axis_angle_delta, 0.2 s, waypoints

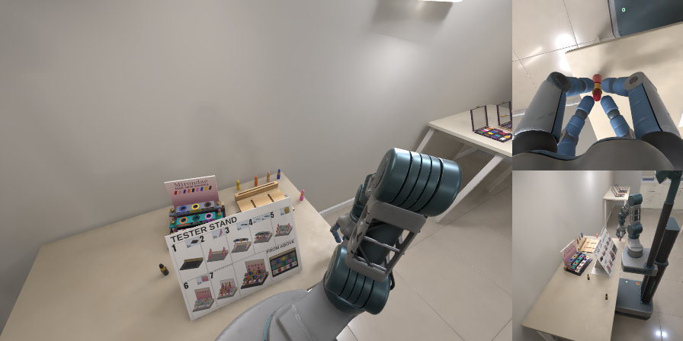R 226 -365 64, 0 0 -100, 86 52 0, 21, tips 0 -20 157, 20 0 157, 0 20 157, -21 0 157. Base. Camera 17 126 758, 70 -33 -63, -43 -90 0

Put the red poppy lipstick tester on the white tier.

position: 0.0 0.0 -1.2; rotation: -1.00 -0.05 -0.08 0.4; gripper: 1.3; thumb: 0.0 0.5 0.0; index: -0.4 0.0 0.0; middle: 0.0 -0.4 0.0; ring: 0.5 0.0 0.0
base: 0.0 0.0 0.0
